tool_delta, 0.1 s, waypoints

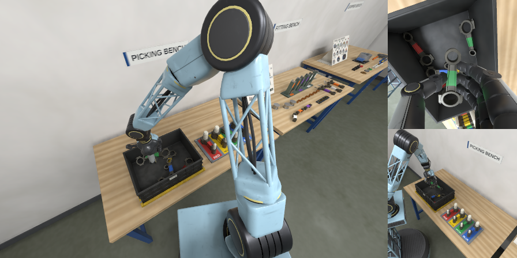R -220 694 445, 2 99 16, -18 -15 97, 16, tips 0 -22 175, 30 16 177, 0 18 178, -30 20 178. Base. Camera 1669, 0 73 68, 100 0 0

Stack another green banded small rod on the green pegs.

R473509500501501493485t500523490i500488495m500487495r500487495 B500500500
